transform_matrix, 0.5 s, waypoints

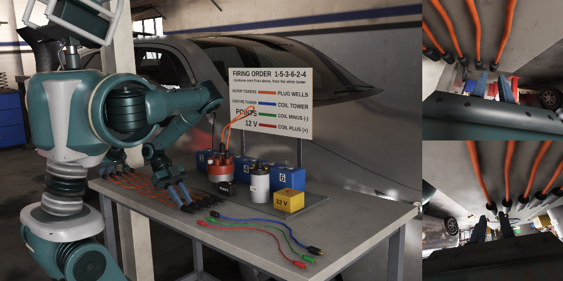R 305 -84 856, 3 -71 -70, 100 3 0, 27. L 304 449 858, 0 73 -69, -100 1 2, 24. Base. Camera -446 -1093 1330, 64 74 -22, 74 -67 -5
right matrix: -0.022 0.999 0.025 0.305 0.700 0.033 -0.714 -0.084 -0.714 0.002 -0.700 0.856; gripper: 0.027
left matrix: -0.020 -1.000 -0.002 0.304 -0.689 0.012 0.725 0.449 -0.725 0.016 -0.689 0.858; gripper: 0.024
base: 0.000 0.000 0.000

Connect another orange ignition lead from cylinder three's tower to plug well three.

right matrix: -0.028 0.999 0.031 0.306 0.700 0.042 -0.713 -0.084 -0.714 0.002 -0.700 0.833
left matrix: -0.026 -1.000 0.004 0.305 -0.688 0.021 0.725 0.449 -0.725 0.016 -0.689 0.834
